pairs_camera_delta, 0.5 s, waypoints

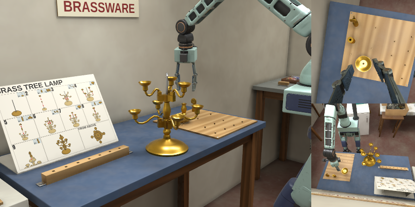R 145 -83 1599, 4 94 34, 95 7 -31, 60. Base. Camera 460, -1 -97 -23

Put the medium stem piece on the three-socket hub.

position x=-3 y=+53 z=+114 rotation rx=+2.6 ry=-9.8 rz=-3.0 | base forward=+0 left=+0 turn_left=+0.0
